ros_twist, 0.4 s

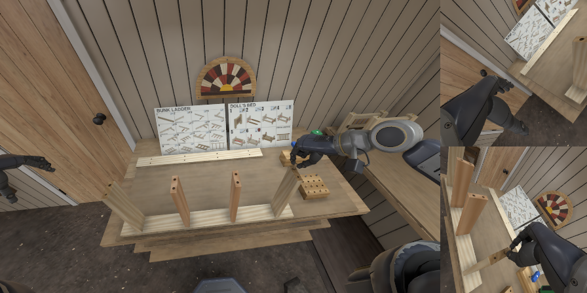R 427 -281 1182, 9 5 -99, 73 67 10, 0, tips 15 38 124, 16 57 126, 6 44 65, -10 42 58, -22 41 52. L 419 548 1168, 0 0 -100, -95 30 0, 94, tips 15 8 124, 21 -102 126, 4 -101 125, -12 -102 121, -28 -100 105. Base. Head -4 45. Camera 114 -5 1591, 71 -5 -71, -7 -100 0

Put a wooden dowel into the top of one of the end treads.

right_twist: {linear: {x: 0.000, y: 0.000, z: 0.000}, angular: {x: 0.00, y: 0.00, z: 0.00}}
right_gripper: {position: 0.007}
right_thumb: {thumb_x: -0.001, thumb_y: -0.023, thumb_z: 0.001}
right_index: {index_x: -0.003, index_y: 0.019, index_z: 0.000}
right_middle: {middle_x: 0.000, middle_y: 0.000, middle_z: 0.005}
right_ring: {ring_x: 0.000, ring_y: -0.001, ring_z: 0.004}
right_little: {little_x: -0.001, little_y: 0.000, little_z: 0.004}
left_twist: {linear: {x: 0.000, y: 0.000, z: 0.000}, angular: {x: 0.00, y: 0.00, z: 0.00}}
left_gripper: {position: 0.094}
left_thumb: {thumb_x: 0.000, thumb_y: 0.000, thumb_z: 0.000}
left_index: {index_x: 0.000, index_y: 0.000, index_z: 0.000}
left_middle: {middle_x: 0.000, middle_y: 0.000, middle_z: 0.000}
left_ring: {ring_x: 0.000, ring_y: 0.000, ring_z: 0.000}
left_little: {little_x: 0.000, little_y: 0.000, little_z: 0.000}
cmd_vel: {linear: {x: 0.000, y: 0.000}, angular: {z: 0.000}}
head: {pan: 0.00, tilt: 0.00}
